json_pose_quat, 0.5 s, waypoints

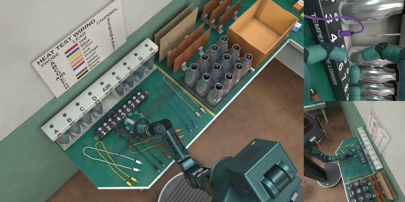R 613 -55 90, 96 3 -28, 24 -63 74, 26, tips 0 -22 137, 18 11 137, -18 11 137. Base. Camera 190 252 1505, 24 -30 -92, -77 -64 1
{"arm": {"position": [0.613, -0.055, 0.090], "rotation": [0.246, 0.716, 0.353, 0.549], "gripper": 0.026, "thumb": [0.000, -0.022, 0.137], "index": [0.018, 0.011, 0.137], "middle": [-0.018, 0.011, 0.137]}, "base": [0.000, 0.000, 0.000]}

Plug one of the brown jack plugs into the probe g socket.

{"arm": {"position": [0.592, -0.094, 0.066], "rotation": [0.236, 0.505, 0.660, 0.504], "gripper": 0.027, "thumb": [0.000, -0.021, 0.137], "index": [0.019, 0.011, 0.137], "middle": [-0.019, 0.011, 0.137]}}
